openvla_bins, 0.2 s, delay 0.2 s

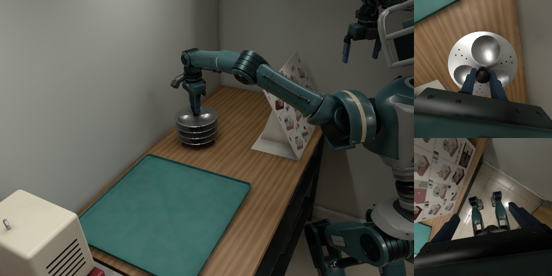R 556 -293 1266, 5 83 55, 97 -16 16, 110. L -46 -117 1381, 5 83 55, -47 -47 75, 30. Base. Camera 809, -5 -83 -55

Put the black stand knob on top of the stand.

128 128 128 128 128 128 255 128 128 128 129 145 139 0 128 128 128
